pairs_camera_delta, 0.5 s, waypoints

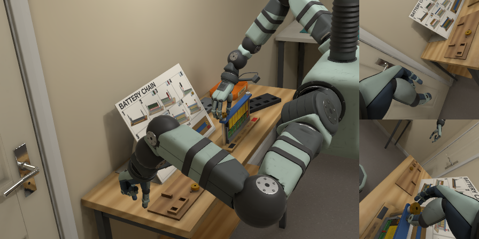R 156 -18 1592, 5 89 44, -69 35 -64, 35, tips 13 15 105, 20 63 106, 5 63 106, -8 34 55. L -96 192 1069, 7 90 43, 64 29 -71, 16, tips 13 -19 105, 13 -60 105, 5 -36 62, -9 -34 55. Base. Camera 1623, -7 -90 -43

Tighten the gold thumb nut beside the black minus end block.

R: position x=-1 y=-1 z=+0 rotation rx=-2.0 ry=-33.6 rz=-16.5 grip=-26 thumb thumb_x=+0 thumb_y=+7 thumb_z=-1 index index_x=+0 index_y=-9 index_z=+0 middle middle_x=+0 middle_y=-9 middle_z=+0 ring ring_x=+0 ring_y=+0 ring_z=-1 | L: position x=+0 y=+0 z=+0 grip=+1 thumb thumb_x=+0 thumb_y=+0 thumb_z=+0 index index_x=+0 index_y=+1 index_z=+0 middle middle_x=+0 middle_y=+0 middle_z=+0 ring ring_x=+0 ring_y=+0 ring_z=-1 | base forward=+0 left=+0 turn_left=+0.0
